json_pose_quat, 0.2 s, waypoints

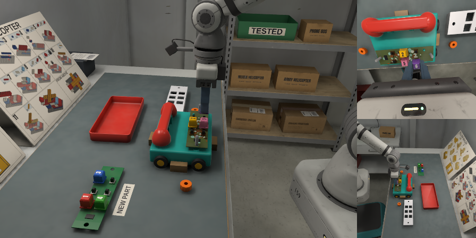R 407 -171 113, -1 0 -100, -19 -98 0, 18. Camera 547 511 464, -9 -86 -49, -100 10 2
{"arm": {"position": [0.407, -0.171, 0.113], "rotation": [0.001, -0.996, 0.094, 0.004], "gripper": 0.018}}

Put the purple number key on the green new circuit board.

{"arm": {"position": [0.428, -0.155, 0.134], "rotation": [0.001, -0.996, 0.094, 0.003], "gripper": 0.010}}
